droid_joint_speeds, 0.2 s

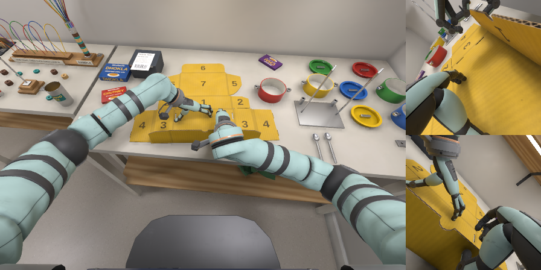R joints 41 26 -56 118 33 -119 112, 455 -56 60, 27 -2 -96, 96 -8 27, 25, tips 13 14 90, 13 66 92, 6 37 62. L joints 56 27 -48 70 97 -71 -23, 534 38 -1, 1 0 -100, -19 98 0, 81, tips 13 28 92, 17 -107 92, 2 -111 90. Torso joints 258. Base. Head 0 52. Camera 120 0 551, 53 0 -85, 0 -100 0

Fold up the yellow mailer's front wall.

[-0.21, 0.11, 0.09, 0.54, 0.13, -0.34, -0.02, 0.68, 0.000, 0.000, 0.000, 0.000, 0.000, 0.000, 0.000, 0.000, 0.000, 0.00, 0.00, 0.00, 0.02, -0.01, 0.00, 0.01, 0.00, 0.000, 0.000, 0.000, 0.000, 0.000, 0.000, 0.000, 0.000, 0.000, -0.001, 0.000, 0.000, 0.00, 0.00, 0.00]
